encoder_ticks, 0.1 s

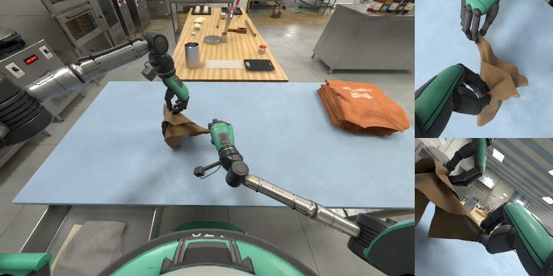R joints 19 36 -60 119 -50 -52 81, 473 -19 909, 72 17 -68, 66 15 74, 0, tips 16 43 122, 21 57 125, 4 56 124, -12 52 122, -28 55 110. L joints 86 33 -80 79 90 -87 -47, 528 137 971, 1 44 -90, 4 90 44, 0, tips 16 -43 123, 21 -59 125, 4 -57 125, -13 -53 122, -28 -54 109. Torso joints 287. Base. Head 0 48. Camera 113 0 1334, 61 0 -80, 0 -100 0
2262,2455,1370,3407,1481,1457,2967,0,16,43,122,21,57,125,4,56,124,-12,52,122,-28,55,110,3027,2420,1140,2944,3069,1058,1512,0,16,-43,123,21,-59,125,4,-57,125,-13,-53,122,-28,-54,109,287,0,0,2048,2048,2594

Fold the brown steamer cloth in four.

2253,2487,1384,3411,1477,1475,2993,0,17,53,118,21,49,122,4,55,123,-12,52,122,-28,55,110,3030,2394,1125,2924,3076,1079,1518,0,17,-54,118,20,-49,122,4,-54,124,-13,-53,122,-28,-54,109,287,0,0,2048,2047,2594
